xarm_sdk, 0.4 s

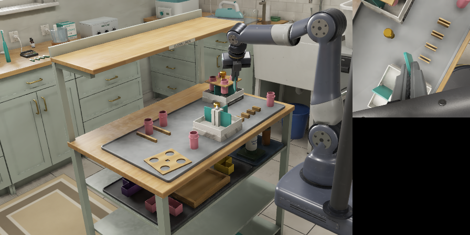R 510 -81 217, 29 -30 -91, -71 -70 0, 3. Base. Camera -414 1158 761, 65 -63 -42, -71 -70 -5
arm.set_servo_cartesian([509.7, -81.0, 217.1, 179.7, -24.7, -45.2])
arm.set_gripper_position(23)
base.move(0.0, 0.0, 0.0)

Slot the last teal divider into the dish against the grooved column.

arm.set_servo_cartesian([512.2, -20.2, 216.1, 179.8, -24.8, -62.8])
arm.set_gripper_position(0)
base.move(-0.1, 0.0, 0.0)
